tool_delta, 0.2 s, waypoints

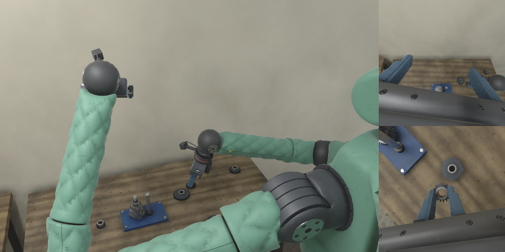R -14 919 1104, -34 94 7, 22 0 98, 24. L -248 471 971, -14 59 80, 99 8 11, 110. Camera 1852, -1 52 86, 100 2 0

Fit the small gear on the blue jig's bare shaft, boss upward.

R547466501500501497489 L500500499500500500500
